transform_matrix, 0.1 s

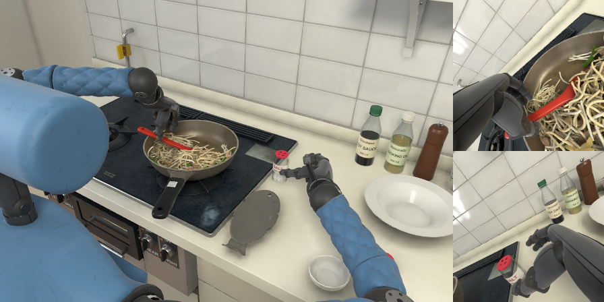R 738 -147 925, 33 86 -39, 93 -36 0, 77, tips 17 0 124, 28 93 125, 6 94 125, -13 40 67. L 637 226 966, -3 16 -99, -98 -21 0, 45, tips 17 -16 124, 26 -78 125, 6 -78 125, -13 -40 67. Camera -61 -439 1523, 70 45 -55, 54 -84 0
right matrix: 0.143 0.933 0.330 0.738 0.366 -0.359 0.858 -0.147 0.919 -0.002 -0.393 0.925; gripper: 0.077; thumb: 0.017 0.000 0.124; index: 0.028 0.093 0.125; middle: 0.006 0.094 0.125; ring: -0.013 0.040 0.067
left matrix: 0.207 -0.978 -0.033 0.637 -0.964 -0.209 0.164 0.226 -0.168 -0.002 -0.986 0.966; gripper: 0.045; thumb: 0.017 -0.016 0.124; index: 0.026 -0.078 0.125; middle: 0.006 -0.078 0.125; ring: -0.013 -0.040 0.067

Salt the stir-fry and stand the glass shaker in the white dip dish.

right matrix: 0.144 0.932 0.331 0.742 0.367 -0.361 0.857 -0.129 0.919 -0.002 -0.394 0.918; gripper: 0.068; thumb: 0.017 0.005 0.124; index: 0.027 0.088 0.125; middle: 0.006 0.089 0.125; ring: -0.013 0.041 0.066
left matrix: 0.205 -0.978 -0.033 0.637 -0.964 -0.208 0.164 0.226 -0.167 -0.002 -0.986 0.966; index: 0.026 -0.077 0.125; middle: 0.006 -0.077 0.125
